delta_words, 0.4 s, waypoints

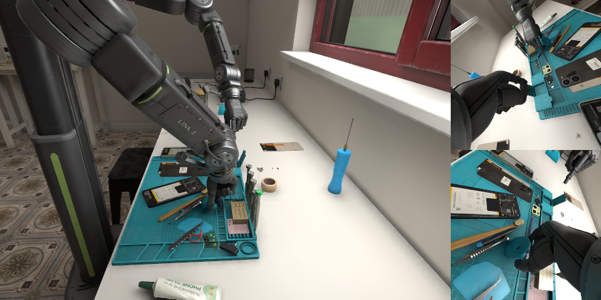R -20 406 506, -14 97 -18, 24 21 95, 21, tips 12 17 104, 12 65 106, 5 37 62, -8 34 56, -18 32 50. L 26 338 782, -6 100 -1, -38 -1 92, 0, tips 28 -65 79, 24 -89 104, 5 -33 54, -8 -32 49, -18 -31 46. Base. Camera 1180, 1 45 89, 100 -2 0

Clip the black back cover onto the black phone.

R left 1 down 1 tipaway 0 close 18t500511500i501485499m500500501r500499500l500500500 L right 0 tipaway 0t500500500i500497498m500500500r500500500l500500500 B500500500
